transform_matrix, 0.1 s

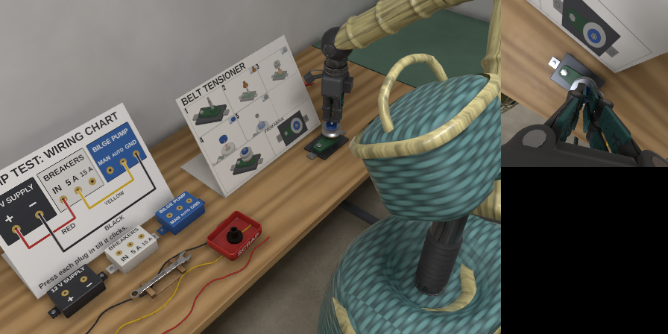R 668 -449 952, 0 0 -100, 47 -88 0, 8. Base. Camera -140 439 1874, 59 -43 -69, -63 -78 -6
matrix: 0.882 0.472 0.000 0.668 0.472 -0.882 0.000 -0.449 0.000 0.000 -1.000 0.952; gripper: 0.008
base: 0.000 0.000 0.000

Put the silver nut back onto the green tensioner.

matrix: 0.882 0.472 -0.002 0.667 0.472 -0.882 -0.001 -0.448 -0.002 0.001 -1.000 0.950; gripper: 0.000
